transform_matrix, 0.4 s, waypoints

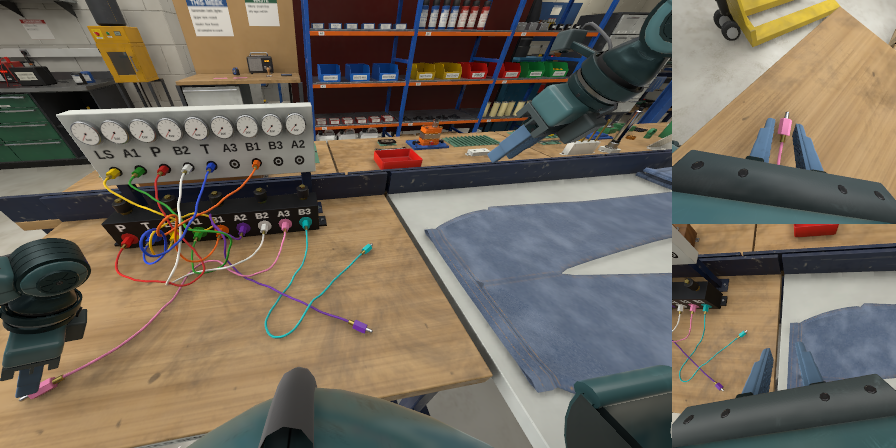R 459 -372 301, 51 13 -85, 25 -97 1, 32. L 303 440 52, -30 50 -81, 86 52 1, 26. Base. Camera 114 -13 456, 77 -11 -63, -15 -99 0
right matrix: 0.820 0.254 0.513 0.459 0.220 -0.967 0.127 -0.372 0.529 0.009 -0.849 0.301; gripper: 0.032
left matrix: -0.422 0.857 -0.296 0.303 0.696 0.515 0.501 0.440 0.582 0.005 -0.813 0.052; gripper: 0.026
base: 0.000 0.000 0.000

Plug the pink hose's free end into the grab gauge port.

left matrix: -0.419 0.862 -0.285 0.304 0.705 0.507 0.496 0.448 0.572 0.007 -0.820 0.016
